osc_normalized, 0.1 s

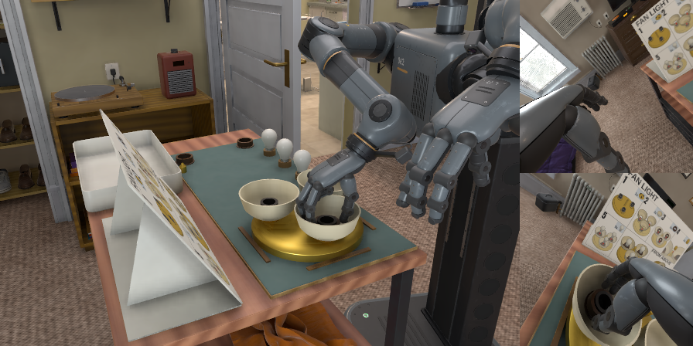R 413 286 81, 5 1 -100, 100 4 5, 48, tips 16 14 124, 26 79 125, 6 80 125, -13 42 57. L 352 572 277, 0 0 -100, -94 -35 1, 96, tips 17 13 122, 29 -106 123, 6 -107 125, -18 -107 121. Camera 630 1012 518, -11 -90 -41, -99 13 -3

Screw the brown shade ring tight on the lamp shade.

[0.000, 0.001, 0.021, 0.002, -0.001, 0.190, -0.11, 0.004, -0.010, 0.000, 0.001, 0.013, 0.000, 0.000, 0.009, 0.000, 0.000, 0.000, 0.000, 0.000, 0.000, 0.000, 0.000, 0.000, 0.000, -1.00, 0.000, 0.000, 0.000, 0.000, 0.000, 0.000, 0.000, 0.000, 0.000, 0.000, 0.000, 0.000]
